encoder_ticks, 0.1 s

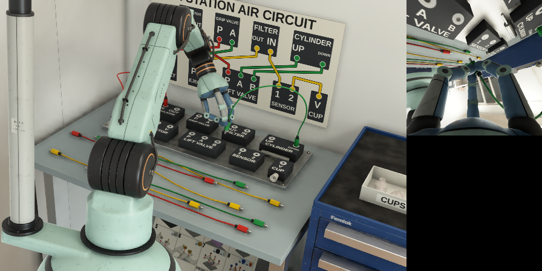R joints -4 41 73 -31 89 104, 484 -94 128, -42 -54 -73, 13 -83 54, 2, tips 0 -6 142, 11 2 144, -10 0 144. Torso joints 261. Base. Camera -994 -445 934, 84 24 -49, 30 -95 6
2003,2516,2881,1693,3065,3226,2,0,-6,142,11,2,144,-10,0,144,261,0,0,2048

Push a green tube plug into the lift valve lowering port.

1966,2553,2837,1670,3068,3409,14,0,8,133,-16,-9,123,17,-10,124,261,0,0,2048
